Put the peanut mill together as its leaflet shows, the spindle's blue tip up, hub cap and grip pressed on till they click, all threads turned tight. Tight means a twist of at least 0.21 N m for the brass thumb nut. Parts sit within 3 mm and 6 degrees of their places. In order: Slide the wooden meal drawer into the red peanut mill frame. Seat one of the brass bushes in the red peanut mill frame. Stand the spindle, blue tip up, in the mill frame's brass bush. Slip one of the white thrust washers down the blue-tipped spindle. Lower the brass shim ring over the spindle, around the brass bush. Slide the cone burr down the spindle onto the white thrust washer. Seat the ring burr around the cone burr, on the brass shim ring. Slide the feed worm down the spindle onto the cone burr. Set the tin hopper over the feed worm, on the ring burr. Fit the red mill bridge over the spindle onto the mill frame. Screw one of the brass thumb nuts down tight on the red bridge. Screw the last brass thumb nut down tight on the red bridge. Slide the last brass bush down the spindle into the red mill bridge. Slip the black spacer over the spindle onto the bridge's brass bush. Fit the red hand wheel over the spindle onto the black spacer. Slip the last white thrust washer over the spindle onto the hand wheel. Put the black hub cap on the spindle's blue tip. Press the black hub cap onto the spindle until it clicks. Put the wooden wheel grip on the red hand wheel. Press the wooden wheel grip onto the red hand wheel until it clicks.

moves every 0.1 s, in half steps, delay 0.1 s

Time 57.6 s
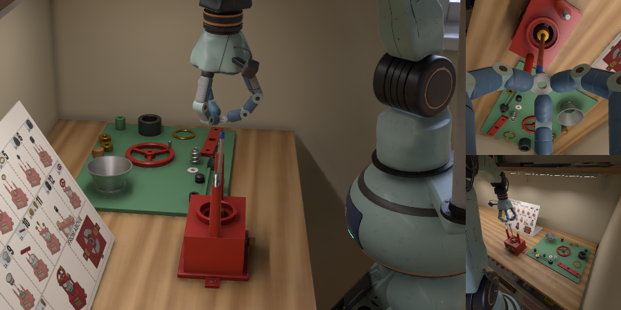C526 R498608502500600500400500504018t500481633i514508633m486508632e564522553

R502526504
R500520500499500502500
R500526500
R500534500
R500544500i496495496m504497497
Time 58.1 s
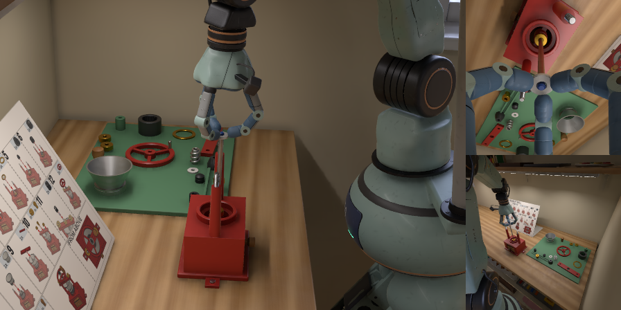C526 R498617502497600497400497504018t500481633i514508633m486508632e564521553

R499552502
R497556500
R497554500
R500548500
R500536500
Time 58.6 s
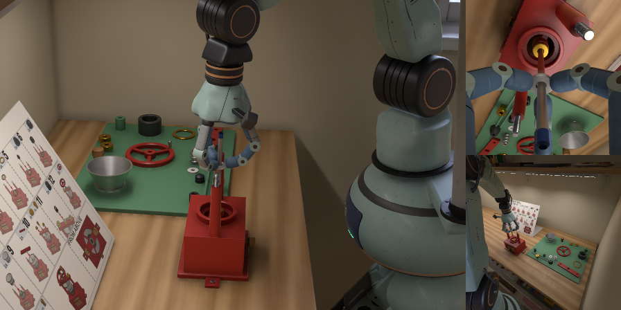C526 R497630502497600497400497504018t500481633i514507633m486508632e560523550

R500520500
hold
hold
hold
Rt500502499i498498498m502499499
Rt500501500i499500500m501500500
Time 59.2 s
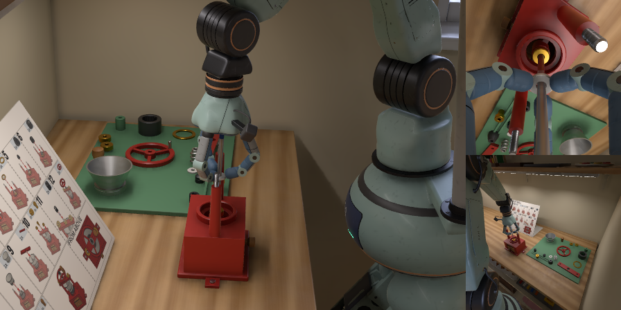C526 R497634502497600497400497504018t500481633i514507633m486508632e558524549

Rt500498500i502501500m498501500
Rt500495500i504502500m496502500
Rt500492500i509505500m491505500
Rt500495500
hold
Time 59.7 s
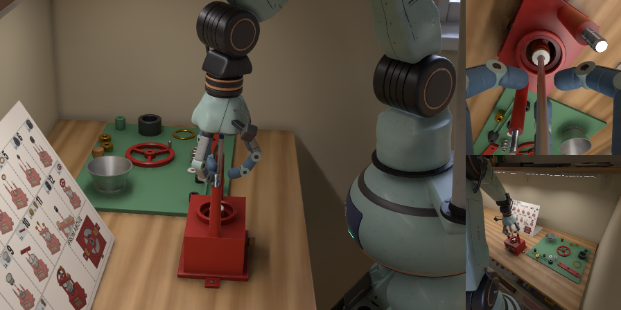C526 R497634502497600497400497504033t500474633i521511633m480511632e558524549

Ri502502500
hold
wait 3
R499468502t500493502i510506506m490506506
R499434504500498500500t500489507i511506508m489507508
R500410507500494500500t500489508
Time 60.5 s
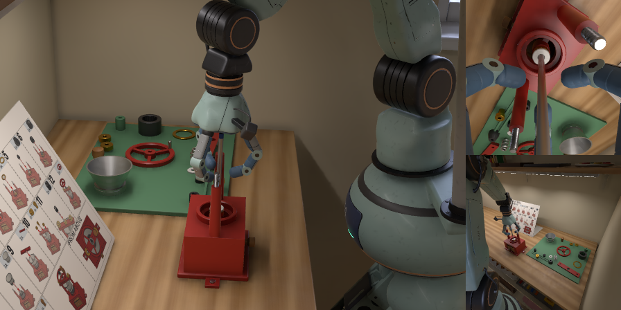C526 R497629503497600497400497504046t500470634i527516636m473515636e561523551

R499398512500492500500
R496392524501490498500t500497502
R493400539503490500500
R488412560503492500500
R485430577501492498500
